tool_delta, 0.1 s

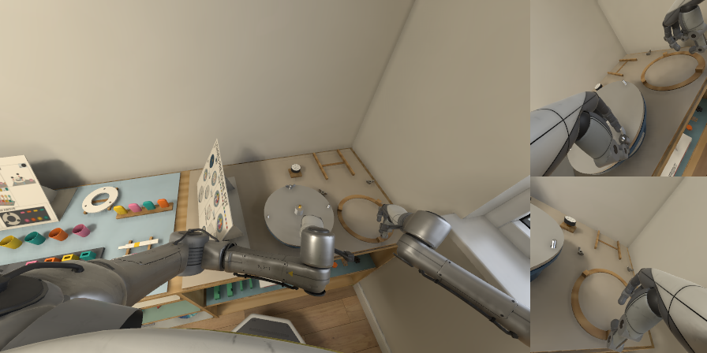R 424 673 339, 0 100 0, 23 0 97, 17, tips 16 28 122, 18 74 123, 7 47 80, -11 43 71. L 157 657 283, 0 100 0, -19 0 -98, 13, tips 15 -29 134, 16 -70 134, 7 -47 77, -11 -43 69. Base. Camera 1629, 0 76 66, 100 0 0

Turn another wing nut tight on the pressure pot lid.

R500501500500500500499t500500500m500500499r500500499 L501500501500500510487t501492498i501506499m500500498r500500497
